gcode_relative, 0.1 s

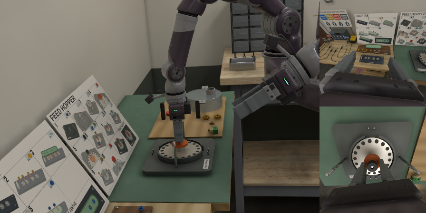R 452 -132 86, 1 0 -100, -19 -98 -1, 38. L 400 349 338, 85 -15 -50, -29 -93 -23, 94. Base. Camera 699 1215 678, -13 -93 -33, -98 18 -10

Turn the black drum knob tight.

T1 G91 G1 X0.0 Y-0.3 Z-0.2 A-0.2 B-0.2 C0.6 S38.4
